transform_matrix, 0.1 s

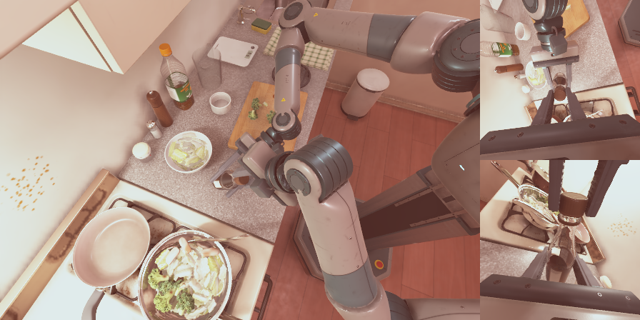R 610 -300 126, 87 21 -44, 43 -75 50, 56. L 558 -255 240, 25 -43 -87, -43 75 -50, 30. Camera 633 -68 737, -15 -42 -89, -92 38 -2
right matrix: 0.221 0.434 0.873 0.610 0.625 -0.750 0.215 -0.300 0.749 0.499 -0.437 0.126; gripper: 0.056
left matrix: -0.866 -0.434 0.250 0.558 -0.501 0.752 -0.429 -0.255 -0.002 -0.496 -0.868 0.240; gripper: 0.030

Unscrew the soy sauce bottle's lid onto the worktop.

right matrix: 0.213 0.434 0.875 0.610 0.626 -0.749 0.218 -0.299 0.750 0.501 -0.431 0.126; gripper: 0.046
left matrix: -0.724 -0.644 0.248 0.557 -0.678 0.597 -0.428 -0.254 0.127 -0.479 -0.869 0.240; gripper: 0.000
